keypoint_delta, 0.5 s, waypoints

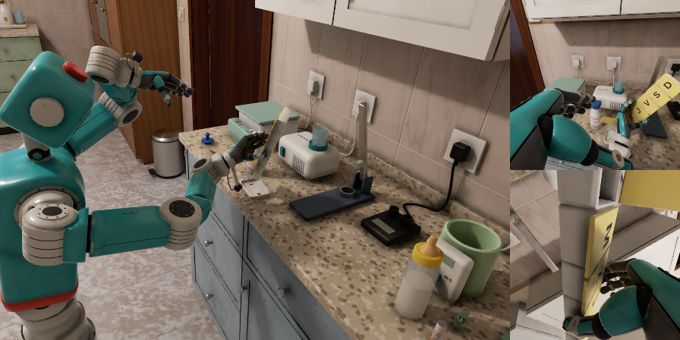R 47 383 796, 82 -39 -41, 32 -28 90, 45, tips 10 3 82, 14 57 83, 3 57 83, -8 53 80, -19 53 72. L -153 259 777, 76 59 -28, -42 11 -90, 63, tips 10 8 81, 14 -69 82, 3 -70 83, -8 -70 80, -19 -69 68. Camera 1377, 2 49 87, 100 -4 0

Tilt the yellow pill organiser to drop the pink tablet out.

R499516509486443530471458507t498511500i499490499m500494499r499498500l500501500 L500500500
